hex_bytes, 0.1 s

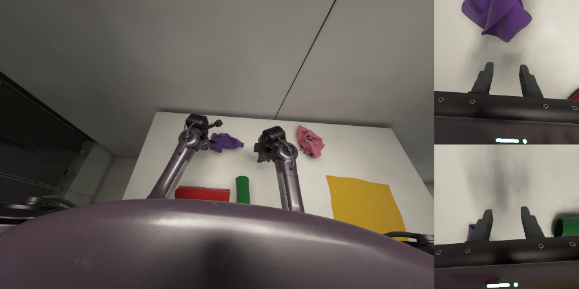R 211 674 322, 1 100 10, -9 10 -99, 44. L -65 653 377, 4 99 14, 34 12 -93, 40. Base. Head 5 60. Camera 1639, 0 87 50, 100 0 0

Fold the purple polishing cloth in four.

77976183C7D17F67F299E84278584D7C57DC8C0A23800800800800800
